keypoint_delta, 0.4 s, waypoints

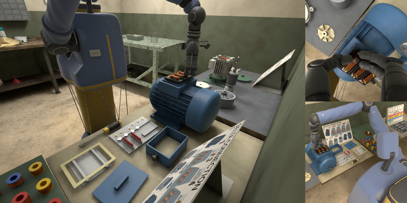R 193 272 766, 0 100 1, -9 1 -100, 16, tips 0 -21 159, 15 16 159, -15 20 161. Camera 534, 1 51 86, 100 -2 0

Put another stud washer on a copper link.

R499496500500500495501500504t500500500i500502501m500499500
